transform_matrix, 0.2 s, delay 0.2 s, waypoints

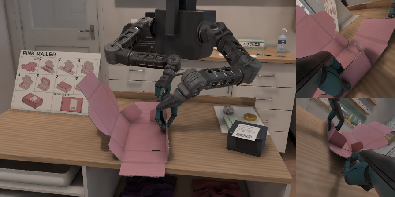R 372 152 27, 23 4 -97, 96 16 24, 0, tips 32 78 94, 28 108 122, 5 41 64, -10 38 59. L 591 346 38, -1 2 -100, -37 93 2, 0, tips 17 -44 122, 20 -57 125, 5 -53 124, -13 -49 121. Base. Camera 1467 998 547, -71 -61 -34, -65 76 0
right matrix: -0.162 0.959 0.233 0.372 0.987 0.158 0.037 0.152 -0.001 0.236 -0.972 0.027; gripper: 0.000; thumb: 0.032 0.078 0.094; index: 0.028 0.108 0.122; middle: 0.005 0.041 0.064; ring: -0.010 0.038 0.059
left matrix: -0.927 -0.375 -0.005 0.591 -0.375 0.927 0.024 0.346 -0.004 0.025 -1.000 0.038; gripper: 0.000; thumb: 0.017 -0.044 0.122; index: 0.020 -0.057 0.125; middle: 0.005 -0.053 0.124; ring: -0.013 -0.049 0.121
base: 0.000 0.000 0.000

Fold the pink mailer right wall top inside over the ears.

right matrix: -0.164 0.959 0.230 0.383 0.987 0.160 0.036 0.161 -0.002 0.233 -0.973 0.049; thumb: 0.033 0.078 0.094; index: 0.030 0.112 0.120; middle: 0.005 0.040 0.065
left matrix: -0.928 -0.373 -0.019 0.589 -0.373 0.927 0.031 0.347 0.006 0.036 -0.999 0.030; thumb: 0.015 -0.069 0.107; index: 0.020 -0.036 0.115; middle: 0.005 -0.045 0.120; ring: -0.013 -0.050 0.121
